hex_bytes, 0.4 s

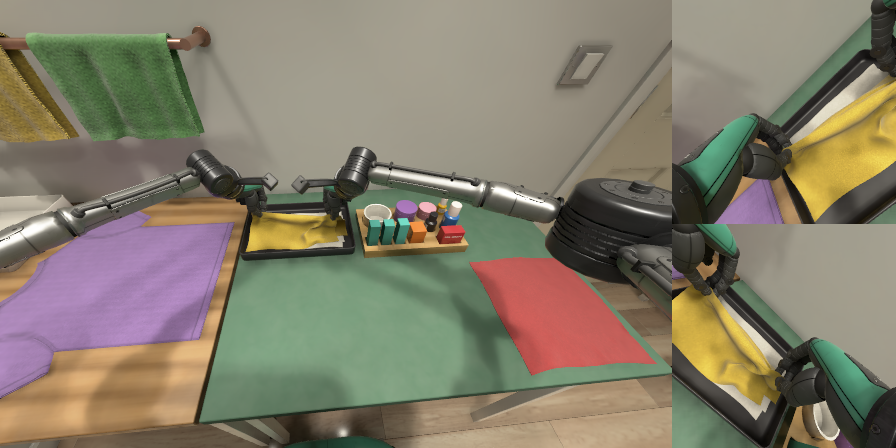R -1 429 471, 0 100 -1, -27 1 96, 0, tips 17 44 121, 24 59 125, 5 55 124, -10 43 56, -22 42 51. L -202 440 484, -1 100 -1, -9 -1 -100, 0, tips 19 -50 120, 24 -61 126, 6 -52 123, -10 -43 56, -22 -42 51. Base. Head -5 36. Camera 1282, 1 70 72, 100 -1 0

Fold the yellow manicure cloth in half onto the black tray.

7E38A9885800800800FFF8008008008008008008008008008008008008008008007EC78C86D800800800FFF800800800800800800800800800800800800800800800800800800800800
